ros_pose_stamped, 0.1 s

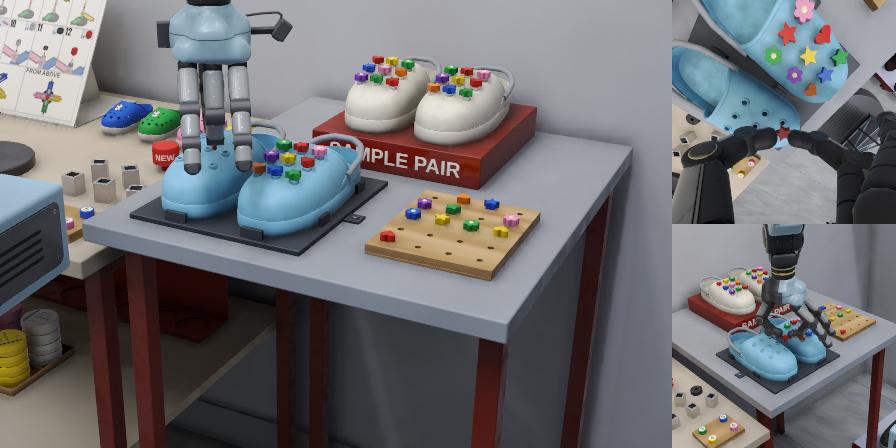R 628 -24 951, 0 0 -100, -87 -49 0, 12, tips 0 -20 158, 30 119 161, 0 15 160, -30 117 162. Camera -504 -618 1386, 86 32 -40, 36 -93 1
pose: {position: {x: 0.6283, y: -0.0244, z: 0.9511}, orientation: {x: -0.864, y: 0.503, z: -0.002, w: 0.001}}
gripper: {position: 0.0116}
thumb: {thumb_x: 0.0000, thumb_y: -0.0204, thumb_z: 0.1581}
index: {index_x: 0.0303, index_y: 0.1188, index_z: 0.1609}
middle: {middle_x: 0.0000, middle_y: 0.0145, middle_z: 0.1603}
ring: {ring_x: -0.0303, ring_y: 0.1174, ring_z: 0.1624}

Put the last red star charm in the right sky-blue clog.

pose: {position: {x: 0.6282, y: -0.0238, z: 0.9483}, orientation: {x: -0.864, y: 0.503, z: -0.002, w: 0.001}}
gripper: {position: 0.0000}
thumb: {thumb_x: 0.0000, thumb_y: -0.0183, thumb_z: 0.1569}
index: {index_x: 0.0303, index_y: 0.1183, index_z: 0.1614}
middle: {middle_x: 0.0000, middle_y: 0.0109, middle_z: 0.1583}
ring: {ring_x: -0.0303, ring_y: 0.1175, ring_z: 0.1624}
